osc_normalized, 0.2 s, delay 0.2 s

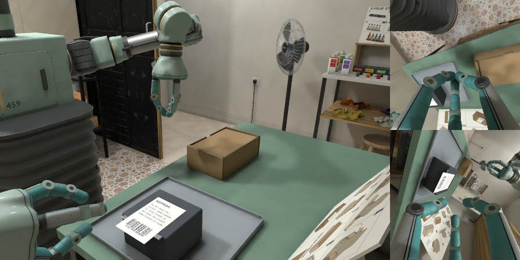R 609 -165 169, -1 94 -34, 0 34 94, 36, tips 0 -26 146, 22 13 147, -22 13 146. L 421 223 187, 2 -14 -99, -18 97 -14, 0, tips 0 8 147, 7 -3 147, -5 -3 147. Base. Camera 963 -360 454, -56 73 -38, 79 61 1

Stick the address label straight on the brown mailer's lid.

[0.003, 0.068, -0.193, -0.003, -0.002, -0.015, 0.49, 0.000, 0.000, 0.000, 0.000, 0.000, 0.000, 0.000, 0.000, 0.000, -0.001, 0.002, 0.000, 0.000, 0.000, 0.000, 1.00, 0.000, 0.000, 0.000, 0.000, 0.000, 0.000, 0.000, 0.000, 0.000, 0.000, 0.000, 0.000]
